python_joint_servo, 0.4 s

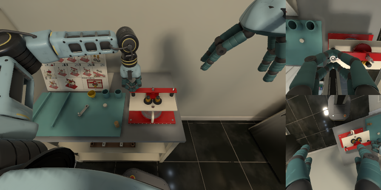R joints 152 29 -120 94 -38 95 142, 402 -119 420, 0 0 -100, 0 100 0, 112, tips 19 -66 131, 19 66 131, -19 66 131, -19 -66 131. L joints 105 48 -102 106 -80 86 -15, 462 182 190, 0 -1 -100, 33 -95 1, 0, tips 19 4 130, 19 -6 131, -19 -5 130, -19 5 130. Torso joints 731. Base. Camera 125 23 585, 60 19 -78, 30 -95 0
right.servo_j([2.652, 0.499, -2.099, 1.635, -0.671, 1.650, 2.481])
right.gripper.move(0.112)
right.move_thumb(0.019, -0.066, 0.131)
right.move_index(0.019, 0.066, 0.131)
right.move_middle(-0.019, 0.066, 0.131)
right.move_ring(-0.019, -0.066, 0.131)
left.servo_j([1.834, 0.840, -1.788, 1.850, -1.405, 1.495, -0.253])
left.gripper.move(0.000)
left.move_thumb(0.019, 0.004, 0.130)
left.move_index(0.019, -0.006, 0.131)
left.move_middle(-0.019, -0.005, 0.130)
left.move_ring(-0.019, 0.005, 0.130)
torso.move(0.731)
base.move(0.000, 0.000, 0.000)

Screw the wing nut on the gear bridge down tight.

right.servo_j([2.651, 0.498, -2.099, 1.633, -0.671, 1.650, 2.480])
left.servo_j([1.785, 0.844, -1.733, 1.848, -1.435, 1.522, -1.279])
left.move_thumb(0.019, -0.006, 0.126)
left.move_index(0.019, 0.010, 0.122)
left.move_middle(-0.019, 0.011, 0.123)
left.move_ring(-0.019, -0.011, 0.122)
